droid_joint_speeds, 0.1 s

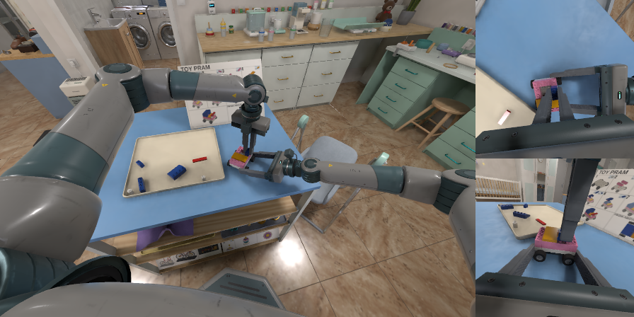R joints 70 35 -104 104 -29 0 -84, 594 68 821, 25 91 -34, 96 -27 0, 95. L joints 91 23 -97 96 -90 84 57, 612 69 877, 0 0 -100, -27 -96 0, 15. Torso joints 656. Base. Head 12 49. Camera 133 16 1378, 64 13 -75, 20 -98 0

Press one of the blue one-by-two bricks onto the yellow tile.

[0.00, 0.00, 0.00, 0.00, 0.00, 0.00, 0.00, 0.34, -0.03, -0.01, -0.01, -0.03, -0.02, -0.02, -0.01, 1.00, 0.000, 0.000, 0.000, 0.00, 0.00, 0.00]
